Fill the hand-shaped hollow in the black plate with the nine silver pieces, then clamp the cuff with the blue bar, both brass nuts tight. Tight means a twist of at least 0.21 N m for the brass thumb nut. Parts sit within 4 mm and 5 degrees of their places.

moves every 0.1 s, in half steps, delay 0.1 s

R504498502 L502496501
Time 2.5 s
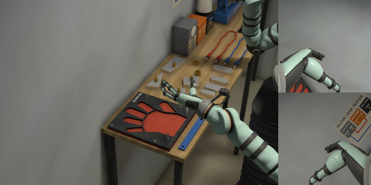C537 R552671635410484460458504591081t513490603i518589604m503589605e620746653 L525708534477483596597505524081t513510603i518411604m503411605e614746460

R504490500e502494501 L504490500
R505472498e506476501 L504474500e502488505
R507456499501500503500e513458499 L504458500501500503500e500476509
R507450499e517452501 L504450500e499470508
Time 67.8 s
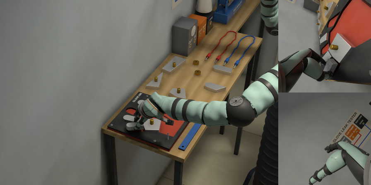C537 R570658652410483459458505591081t513490603i518589604m503589605e643731670 L489768551455589498508501400012t513479604i513446605m505462553e567706492

L504498502
L504500502501500503500
L504502500
L504502500
L504504502
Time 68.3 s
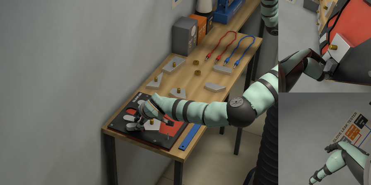C537 R570658652410483459458505591081t513490603i518589604m503589605e643731670 L489769551454589498508502400012t513479604i513446605m505462553e568706492

L502506501
L502506501
L504504502
L504502500
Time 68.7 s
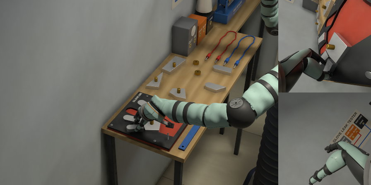C537 R570658652410484459458505591081t513490603i518589604m503589605e643731670 L489771551454589498508502400012t513479604i513446605m505462553e568708493

Lt501490497i502510497
Lt500497499i500503499
L503496499t500501500i500499500
Lt501502500i500499500
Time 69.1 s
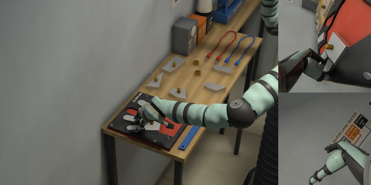C537 R570658652410483459458504591081t513490603i518589604m503589605e643731670 L489772551454589498508502400012t513479604i513445605m505462553e568708493

L503496499t500502500i500499500
Lt500503500i500498500
Lt500506500i500493500m500500501
Lt500507501m500501505
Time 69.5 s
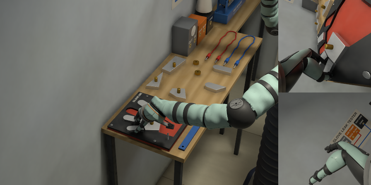C537 R570658652410483459458505591081t513490603i518589604m503589605e643731670 L489772551454589498508502400016t512481604i513443605m505462553e568708493

Lt500504501m500501506
Lm500501506
L502490501t501502500i500498500m500500504
L502474501t501503500i500497500m500500503
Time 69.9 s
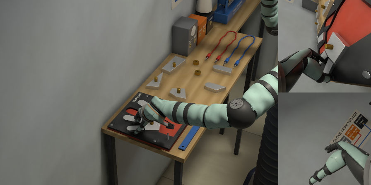C537 R570658652410483459458504591081t513490603i518589604m503589605e643731670 L489772551454589498508502400023t512486605i513437605m505464559e568708493

L502454505500502500500t500504500i500496500
L501434513500512500500t500502500i500496500
L499434526502528501500
L494460541503544499500i500499500
